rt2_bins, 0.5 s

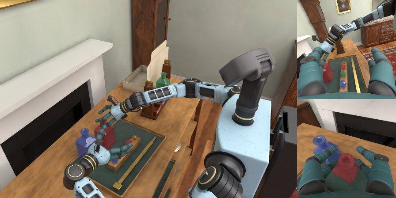R 701 -42 187, 77 32 -55, 38 -93 0, 46, tips 19 -31 131, 19 31 131, -19 31 131, -19 -31 131. L 511 122 276, -11 -99 -8, -97 12 -21, 112, tips 19 66 131, 19 -66 131, -19 -66 131, -19 66 131. Base. Camera 133 666 937, 33 -75 -58, -91 -42 2

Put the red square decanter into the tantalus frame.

0 128 128 128 128 128 128 195 128 137 128 128 119 128 128 120 128 128 137 128 128 128 128 128 128 128 0 128 128 128 128 128 128 128 128 128 128 128 128 128 128 128
